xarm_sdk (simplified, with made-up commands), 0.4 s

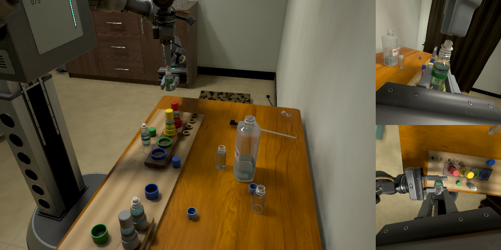R 439 134 249, 0 0 -100, 39 -92 0, 27. L 442 115 159, 17 -98 0, -98 -17 0, 29. Base. Camera 794 -728 590, -26 79 -55, 95 31 -2
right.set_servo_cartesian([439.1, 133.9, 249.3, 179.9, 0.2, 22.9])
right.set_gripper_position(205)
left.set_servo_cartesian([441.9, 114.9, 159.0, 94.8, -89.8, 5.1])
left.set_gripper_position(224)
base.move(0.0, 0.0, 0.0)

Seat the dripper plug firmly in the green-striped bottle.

right.set_servo_cartesian([439.2, 133.0, 245.2, 180.0, 0.2, 22.9])
left.set_servo_cartesian([441.8, 114.8, 159.1, 99.1, -89.8, 0.9])
left.set_gripper_position(148)
